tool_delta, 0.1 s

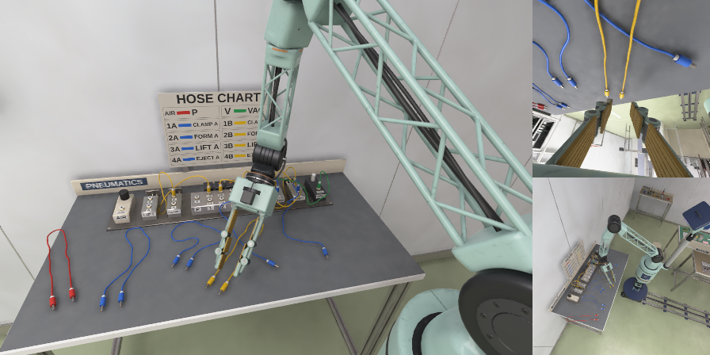R -68 652 525, -29 67 -68, 92 0 -39, 45. Base. Camera 721, 3 56 83, 100 -5 0

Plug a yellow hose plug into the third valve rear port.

R504499504502496502500 B500500500
